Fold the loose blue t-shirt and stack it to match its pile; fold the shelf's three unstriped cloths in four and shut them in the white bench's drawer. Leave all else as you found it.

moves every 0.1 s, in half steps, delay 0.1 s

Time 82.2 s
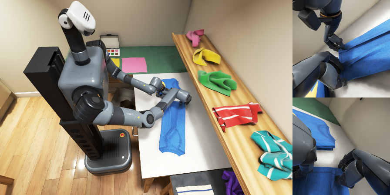C551 R581723424500600500568500574021t517527624i525565625m506565624r486565621e501660346 L548723430501600500401501487020t517472624i525435624m506435625r486435621e442684466

R499508494t501506500i499495500m500495500r500495500 L504510502t500496500i500504500m500505500r500505500
R499510494t501506500i500495500m500495500r500495500 L504510500t500496500i500504500m500504500r500505500
R497510494t500506500m500495500r500495500 L504508500t500496500i500504500m500504500r500505500
R497510494t500506500i499494500m500495500r500495500 L506508503t500495500i500504500m500504500r501506500
R499510494t500506500i499494500m500495500r500495500 L506510503t500495500i500505500m500504501r501506500
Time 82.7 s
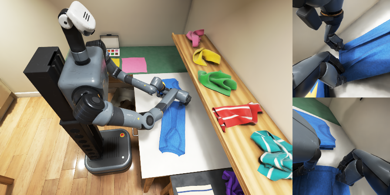C551 R580723423500600500568499574007t516534624i525558625m506557625r487557621e500661343 L549723430501600500401501487008t517466624i525441625m506442624r487443621e443684466

R499510494t500507500i499494500m500495500r500495500 L506510503t500495500i500504500m500504501r501506500
Rt500507499i499493499m500495500r500495500 Lt500494499i500505500m500504500r501506500
Rt500508499i499493499m500495500r500495500 L500508502t500493499i500505500m500505500r500505500
Rt501504499i500495499r500496500 Lt500493499i500505500m500504500
Rt502518494i499491497m500496498 Lt501493499i499506499m500505500
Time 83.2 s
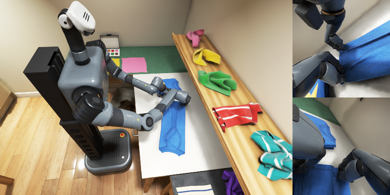C551 R579723423500600501568499574000t516539625i524551625m506551625r487550621e500662343 L550722430501600500401501487000t516462624i524446625m506448625r487452622e444684466

Rt505532485i499484492m500492495 Lt501491497i500506498m500502499
Rt507540478i498478489m500489494 Lt503476490i499514494m500507496
R500508498m500490494r500499500 Lt506463481i498521490m500511494
Lt507460478i498523488m500513493
Lt507462479i498522489m500513494
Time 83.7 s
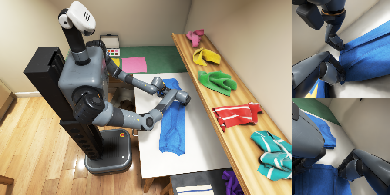C551 R579723422500600501568499574000t515545623i524549624m506550624r487548621e500662343 L550722430500600500401500487000t515458623i524451624m506448624r487452621e444684466

hold
L500508500
R501500494500500498500 L500502498500500500500
R500492488504500497500 L499494492
R500482484509500493500t508535480 L498484488500500498500t508467481
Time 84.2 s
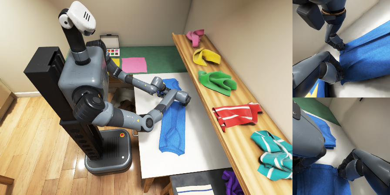C551 R579722422502600502568497574000t514545623i524549624m506550625r487547621e499663340 L550722430500600500401500487000t514455622i524451624m506448625r487452621e444684465

R498476482509500491500 L496476483
R494472481509498489500 L494472483501500496500
R494470483511498489500 L494470483
R498472484511500491500 L496472485500500498500
R498474486509500491500 L498474486500500496500
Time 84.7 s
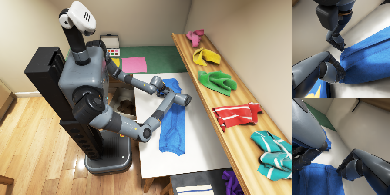C551 R579715417511599512566484573000t514546623i524549624m506551625r487547621e496668329 L549715426503600500401503487000t514455622i524451624m506448625r487452621e444685464

R498478488509500491500t502497501i500501500m500501500r500504500 L498478488
R498482488509500493500i500502500 L495482489
R497490494i500501500 L497490494
Rt502508497i500495498m500497499
Rt503511496i499493497m500496498
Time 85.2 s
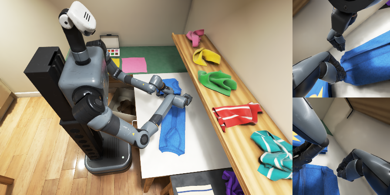C551 R578710415516597517565476572000t516543623i524552625m506552625r487551621e494670324 L548711423504600500401504487000t514455622i524451624m506448625r487452621e445685463

Rt502507497i500495498m500498499 L502500502
R500500500t501503499i500498499m500499499
R500502500498500502500t501499499i500501500m500502500r500503500 L500502502
R501504504496500503500t501490501i501509501m500510501r499509500 L500508504502498500500
R501506510495500505500t500481500i501512500m500515501r498517500 L501512508
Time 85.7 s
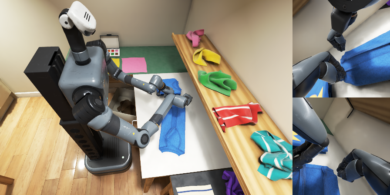C551 R578711415515598516566479572000t516542623i524554625m506554625r487554621e494669325 L548711424504600501401504487000t514455622i524451624m506448625r487452621e445685463

R503506510493500507500t500480500i502518500m500517500r499514500 L503514510500500502500
R502506512491500507500t500486500r499509500 L504516513
R502508512491500507500i501508500r499506500 L504516513500500502500
R500510512491500509500 L502516512
R502508514491500509500m500501500 L502516512500500502500
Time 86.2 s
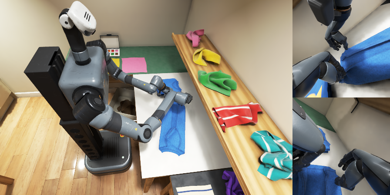C551 R579713418507599508567489574033t516522623i526572625m506571625r485571621e498665331 L549716427503600500401503487000t515454622i524451624m506448625r487452621e444685464

R502508514491500507500t501501500i500499500 L502518512
R502508512491500507500 L502516512500500502500
R501506510493500507500 L503514510
R501504506495500505500 L503510508
R501502504496500503500 L501506504
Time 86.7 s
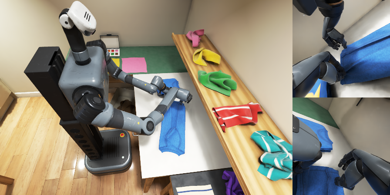C551 R579715421501600501567499574032t517523623i526571625m506571625r485571621e501662338 L550720430501600500401501487000t515454622i524451624m506448625r487452621e444684465

hold
L500500500
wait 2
R498502500
R496512498
R493522493
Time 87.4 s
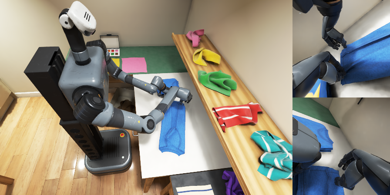C551 R579716421500600500567500574032t517523623i526571625m506571625r485571621e501661339 L550720430501600500401501487000t515454622i524451624m506448625r487452621e444684465

R491526489502502500500
R491528489
R491528489
R493524491
R497518496
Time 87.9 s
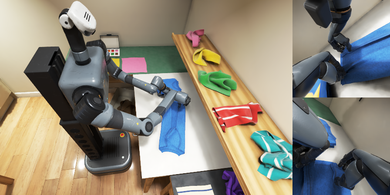C551 R577723419500600501568499574032t517523623i526571625m506571625r485571621e498665337 L550720430501600500401501487000t515454622i524451624m506448625r487452621e444684465

hold
Ri500500499 L502502500502500502500
R499514496
R499512496t500499501m500499500
Ri500499500
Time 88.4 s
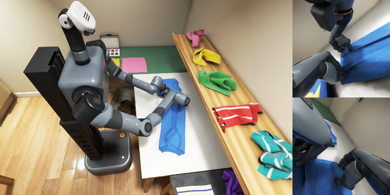C551 R577723419501600501568499574031t517523623i526572624m506572625r485571621e498665337 L550720430500600501401501487000t515454622i524451624m506448625r487452621e444684465

hold
Rt499498500
hold
Rt499497500
Rt500502500i500498500m500496499r500496500
R497510496t500504500i500496500m500495500r500495500
R497510494m500495500r500495500
R497510494t500504500i500496500m500496500r500494500
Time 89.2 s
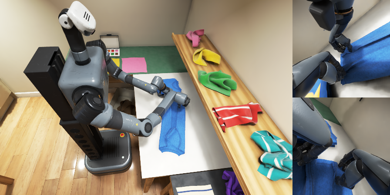C551 R576723418500600501568499574025t516526623i526569624m506567625r486567621e498665336 L550720430500600501401501487000t515454622i524451624m506448625r487452621e444684465

R497510494t500504500i500496500m500495500r500494500
R497510494m500495500r501494500
R497510494t500504500i500496500m500495500r501494500
R497510494t500504500i500496500m500495500r501494500
R497510494t500504500m500495500r501494500
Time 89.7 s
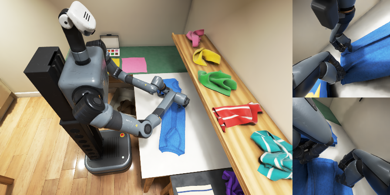C551 R575723417500600501568499574014t517531623i525564624m506560625r486558621e498666335 L550720430500600501401501487000t515454622i524451624m506448625r487452621e444684465

R497510494t500504500i500496500m500495500r501494500
Rt500504500i500496500m500495500r501494500
Rt500504500m500494500r501494499
Rt500505500i500496500m500494499r500495499
Rt500506500i500496500m500494499
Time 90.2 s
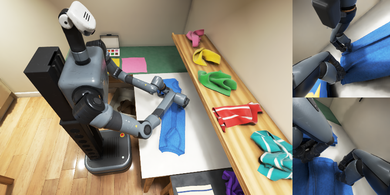C551 R575723417500600501568499574006t517534624i525559624m506554625r487549621e497666334 L550720430500600501401501487000t515454622i524451624m506448625r487452621e444684465

Rt500507499i500496500m500494499
Rt500502499i500495500m500494499
R500510496i499494500m500497499
Ri499494500m500499499
Ri499493499
